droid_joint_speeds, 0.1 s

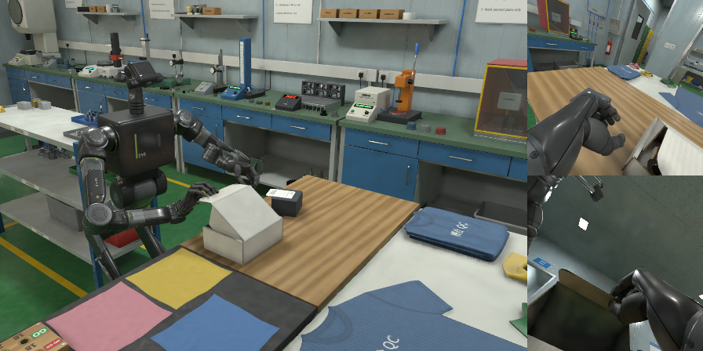R joints 47 27 -85 101 -89 -77 112, 508 -22 994, 98 17 7, -7 0 100, 0, tips 16 44 122, 22 57 126, 4 60 123, -13 58 122, -28 58 109. L joints 43 37 -50 131 -6 -101 129, 506 176 973, 74 -33 -59, -45 -89 -7, 24, tips 15 -27 124, 21 -67 125, 4 -66 125, -12 -67 122, -28 -69 109. Torso joints 266. Base. Camera 1625 -1045 1659, -61 71 -36, 76 65 1

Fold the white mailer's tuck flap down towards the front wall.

[-0.08, 0.03, -0.02, 0.16, -0.05, -0.04, -0.12, 0.99, 0.000, 0.000, 0.000, 0.000, 0.000, 0.000, 0.000, 0.000, 0.000, 0.000, 0.000, 0.000, 0.000, 0.000, 0.000, 0.00, 0.00, 0.00, 0.00, 0.00, 0.00, 0.00, 0.75, 0.000, 0.000, 0.000, 0.000, 0.000, 0.000, 0.000, 0.000, 0.000, 0.000, 0.000, 0.000, 0.000, 0.000, 0.000, 0.000, 0.059, 0.000, 0.00]
